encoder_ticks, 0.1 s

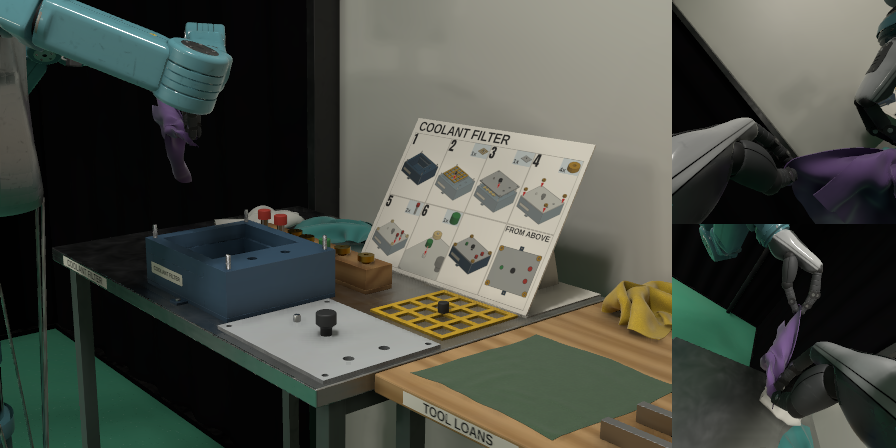R joints 62 45 -66 112 74 -52 -5, 449 -78 246, 7 16 -99, 42 89 17, 0, tips 16 42 123, 21 55 125, 5 53 124. L joints 34 30 -52 141 -14 -84 56, 453 87 326, 60 -14 -79, -78 8 -61, 0, tips 16 -41 123, 21 -55 125, 4 -57 124. Torso joints 418. Base. Camera -448 -1663 511, 60 76 -24, 79 -62 0
2751,2564,1302,3326,2894,1456,1987,0,16,42,123,21,55,125,5,53,124,2433,2387,1457,3647,1888,1092,2684,0,16,-41,123,21,-55,125,4,-57,124,418,0,0,2048

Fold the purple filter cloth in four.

2722,2609,1297,3443,2828,1456,2079,0,17,53,119,21,46,122,4,52,123,2416,2392,1448,3674,1869,1075,2688,0,17,-54,118,20,-45,121,4,-55,123,418,-1,0,2048
